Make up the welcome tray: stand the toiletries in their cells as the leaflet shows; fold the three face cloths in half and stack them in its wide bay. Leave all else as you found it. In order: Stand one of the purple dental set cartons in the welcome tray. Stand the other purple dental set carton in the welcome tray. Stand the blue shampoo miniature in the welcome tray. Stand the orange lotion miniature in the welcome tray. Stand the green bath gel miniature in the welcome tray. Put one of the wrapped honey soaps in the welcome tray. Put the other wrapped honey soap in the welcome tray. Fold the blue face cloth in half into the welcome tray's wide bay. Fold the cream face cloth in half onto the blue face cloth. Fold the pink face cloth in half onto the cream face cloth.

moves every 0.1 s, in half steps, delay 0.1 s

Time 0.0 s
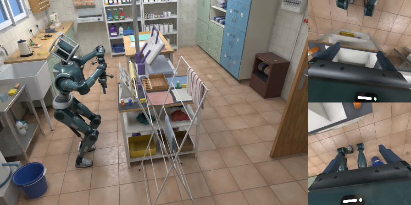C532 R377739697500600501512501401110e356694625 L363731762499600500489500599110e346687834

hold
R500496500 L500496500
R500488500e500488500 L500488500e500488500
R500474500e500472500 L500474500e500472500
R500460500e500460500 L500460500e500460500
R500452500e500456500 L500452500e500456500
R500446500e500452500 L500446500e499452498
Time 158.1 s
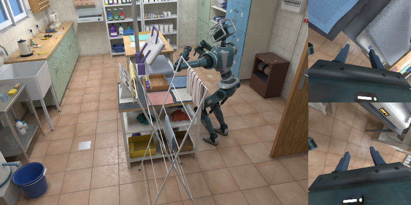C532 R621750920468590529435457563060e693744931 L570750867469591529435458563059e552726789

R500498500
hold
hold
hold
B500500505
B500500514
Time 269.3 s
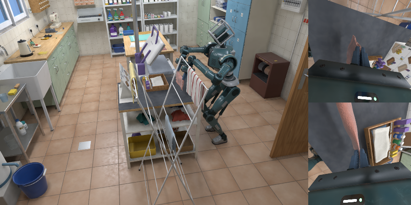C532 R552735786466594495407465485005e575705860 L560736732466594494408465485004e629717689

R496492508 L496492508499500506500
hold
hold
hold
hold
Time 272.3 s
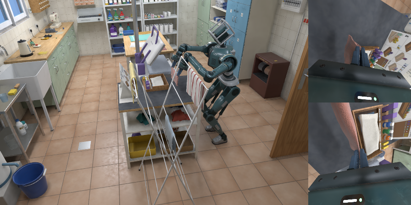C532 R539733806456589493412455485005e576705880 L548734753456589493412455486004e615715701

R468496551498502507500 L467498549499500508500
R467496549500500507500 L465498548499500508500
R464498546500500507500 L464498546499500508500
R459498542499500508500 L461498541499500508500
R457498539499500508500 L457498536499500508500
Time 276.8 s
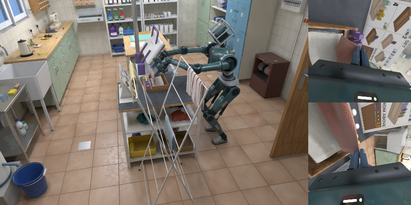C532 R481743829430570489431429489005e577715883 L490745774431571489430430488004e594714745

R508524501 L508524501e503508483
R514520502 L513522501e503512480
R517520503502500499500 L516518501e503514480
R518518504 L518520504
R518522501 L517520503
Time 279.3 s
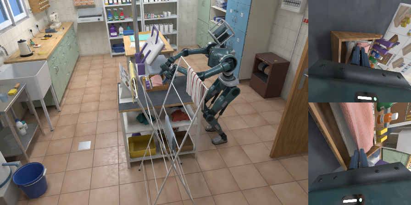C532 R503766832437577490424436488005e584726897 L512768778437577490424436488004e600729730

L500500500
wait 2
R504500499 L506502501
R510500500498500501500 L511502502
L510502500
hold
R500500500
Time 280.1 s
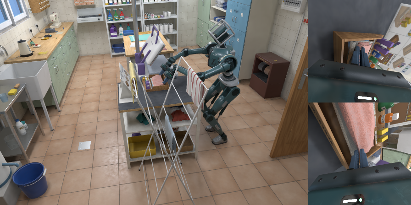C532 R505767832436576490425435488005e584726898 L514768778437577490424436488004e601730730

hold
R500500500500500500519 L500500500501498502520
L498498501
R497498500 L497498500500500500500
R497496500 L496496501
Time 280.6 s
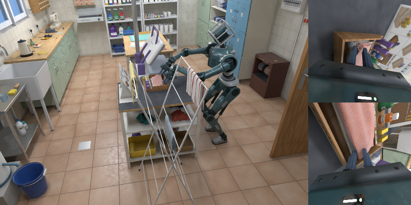C532 R504767832436576490424435488023e584726898 L514768778436576490425435487022e601730729

R497496500
R497498500 L498498501
hold
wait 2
R503496500 L503496500
R508492501500500500503 L507490500500500500503
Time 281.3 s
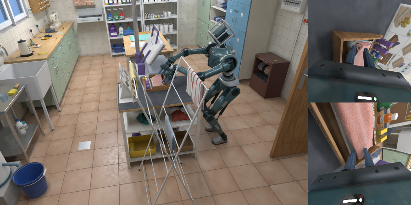C532 R504766832436576490424435488024e584726898 L513768778436577490425436487024e600730730

R512484503 L513484501
R517480503502500499503 L516480501500500500503
R520474503 L520474503e499484488
R520470503 L520470503500500497500
R518464504500500497500 L520466503501500494500
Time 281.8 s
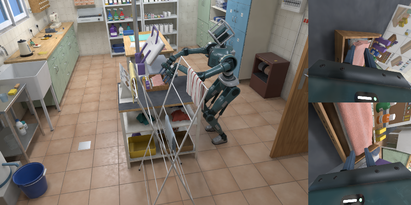C532 R507762833437577490424436488029e585724900 L516764779436576490425436487028e601728728

R518464504501500494503 L520464503501500494504
R518466501501500494500e499478506 L518466501501500494500
R517466503501500494500e499476506 L517466503501500494500
R514470502501500494500 L515468504501500494500
R512474503 L512474503
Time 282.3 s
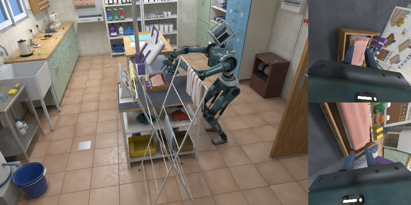C532 R512753834440579490422439487032e585719902 L521754779440579490422439487032e600723726

R510480500500500497500 L510480503500502497500
R506484501500500497503 L507486500500500497500
hold
hold
L500500500
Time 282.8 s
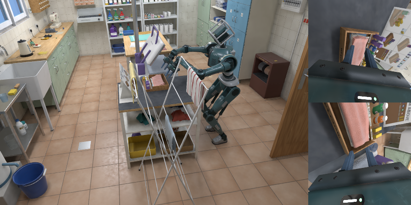C532 R514748834442581491420441487035e585717903 L524750780442581491420441487032e600721726

R501500502 L500500500
hold
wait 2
R499506498 L500506503
R500512497500500503497 L498510504500500503500
R499520496 L496518508498500504500
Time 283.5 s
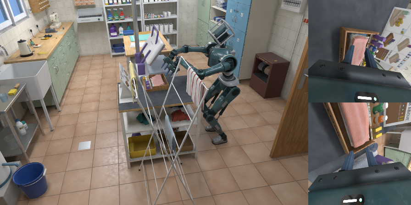C532 R514748834442581491420441487035e585717903 L524750780442581491420441487032e600721726

R499524496499500506500 L494522509499500506497
R499530496499500506500 L494528512498500507500
R499536496498500507500 L493532510499500508500
R492534496499500506500 L490534510499502506500
R488534497501500504496 L486532505
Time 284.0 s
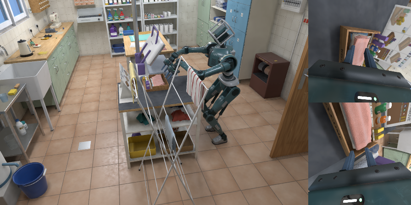C532 R514755833438578490423437488032e585721903 L522756782438578490423437488029e600725728

R485528496500500503500 L484528502500500503500
R487526499 L484524499
R489518498 L487516499
R492512499 L492510499
R496506498 L497506500
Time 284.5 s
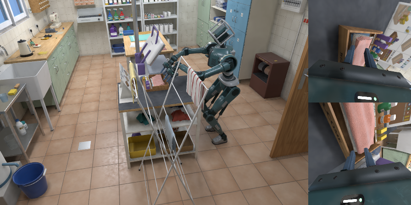C532 R511762833436577490424436488028e585724902 L519763783436576489425435488029e600728730

hold
L500500500
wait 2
R500502500
R498502501500500497500 L498502501500500497500
R497504500501500494500 L497504500
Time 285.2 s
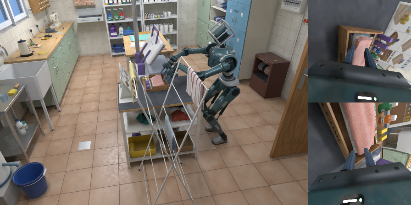C532 R510763832436577490424436488028e585725901 L518764783436576490425435488029e600728730

R494504499501500494500 L496504498500500497500
R494506499501500494500 L496504498501500494500
R496506501501500494500 L496504501501500494500
R496506501500500493500 L496504501501500494500
R494506499501500492500 L497506500501500494500
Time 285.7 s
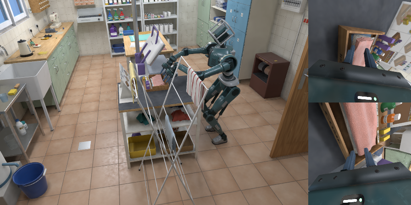C532 R509764832440580490421440487028e584725899 L517765783439579490422439488029e599728731

R494506499501500492500 L494506499
R494506499502502493500 L494506499502500496500
R494506499501502494500 L494506499501500494500
R494508499501500494500 L494506499
R494508502501500494500 L494506499500500497500
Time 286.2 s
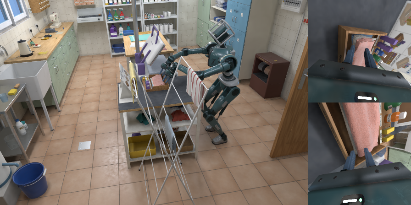C532 R508766832446584492417445487028e583724896 L516766782443582491419442487029e599727733

R493510500 L494508499
R494510499 L496508501
R494512499 L496508501
R494510499 L494508499
R494508499 L494506499
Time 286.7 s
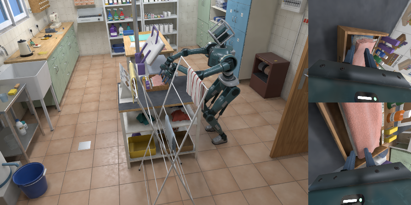C532 R506769832448585492416447487028e582725895 L515768782444582491419443487029e599728734

R494508499e498496497 L497506500
hold
hold
L499500498
hold
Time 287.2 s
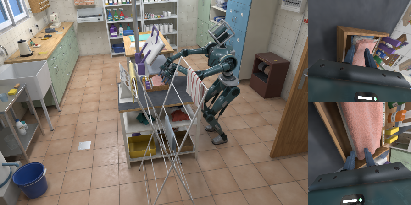C532 R505770832448585492416447487028e582725894 L514770782444582491419443487029e599728735

hold
R498500501500500500493 L500500500500500500492
hold
R500500500
hold
R500500500500500500490 L500500500500500500493
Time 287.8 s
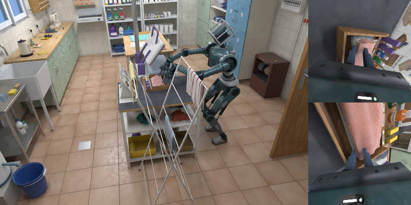C532 R505770832448585492416447487021e582725894 L514770782444582491419443487021e599728735

R500500500500500500490
hold
R500500500500500500503
hold
hold
hold
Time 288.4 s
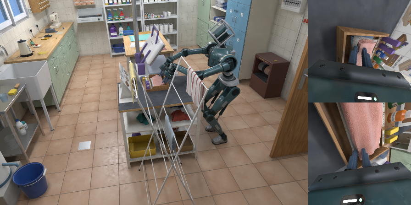C532 R505770832448585492416447487014e582725894 L514770782444582491419443487014e599728735

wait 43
R500500500500500500493 L500500500500500500493
R500500500500500500493
hold
L500500500500500500503
L500500500500500500495
hold
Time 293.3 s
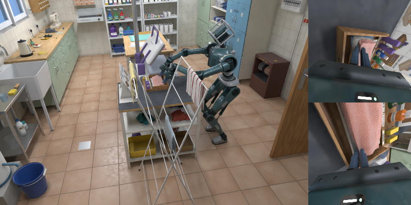C532 R505770832448585492416447487006e582725894 L514770782444582491419443487008e599728735

R500500500500500500490
hold
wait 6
R499496498 L498494501501500502500
R497490500500500503500 L496490501500500503500
R494480499499500506500 L492482499499500506500
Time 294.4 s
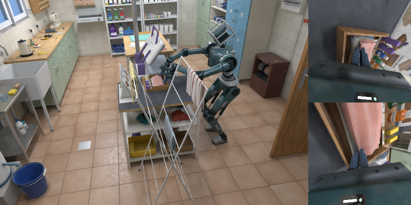C532 R505770832448585492416447487004e582724894 L514769782444582491419443487004e599728735

R492476499499498508500 L490478497499500506500
R489470498498498511500 L488472497500500507500
R488466497499500513500 L485468496499500508500
R485464496498500511500 L480468497499500508500
R482466496498500511500 L479470498499500508500
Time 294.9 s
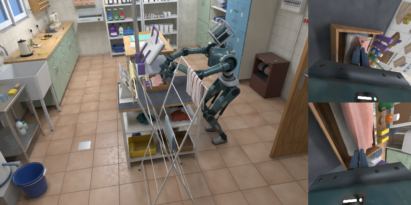C532 R503763832442581491420441487004e582723895 L511763782440579491422439487004e598726735

R478468496499500508500 L478472496
R476470495499500506500 L478472496499500506500
R475470496499500506500 L478472496499500506500
R475472496499500508500 L478474496499500506500
R475472496499500508500 L475472496500500507500
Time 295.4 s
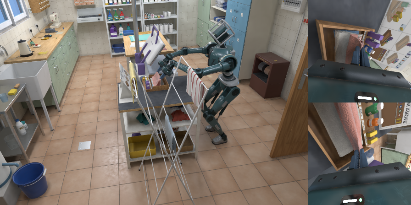C532 R497755830437577490424436488004e581720893 L505756781436576490425435488004e597722737

R475472496499500506500 L475472496500500507500
R475472496499500506500 L475474496499500506500
R474472494499500506500 L475472496498500507500
R474474494499500506500 L476474495
R474474494499500506500 L476474495499500506500
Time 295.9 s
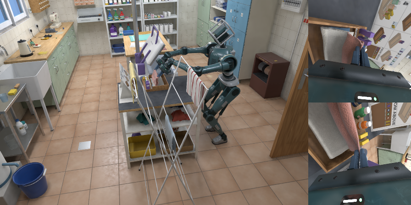C532 R491748829433573489428432488004e579718889 L499749780432573490428431488004e595718740

R474474494499500506500 L475476496499500506500
R472474496499500506500 L474476494
R475480496 L475482496
R479486495 L478486496
R482490496 L483490497
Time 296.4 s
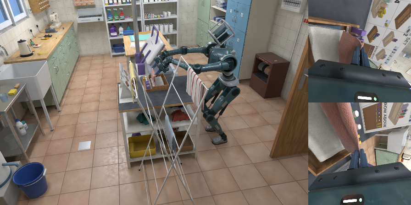C532 R484742828430571489430429489004e577715884 L492743778430571489430429489004e594714746

R486492498 L488492497
hold
hold
hold
hold
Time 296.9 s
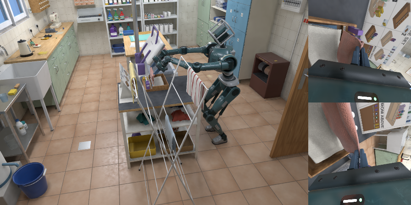C532 R481740827430571489430429489004e577714880 L489741778430571489430429489004e594712749

hold
hold
hold
hold
hold
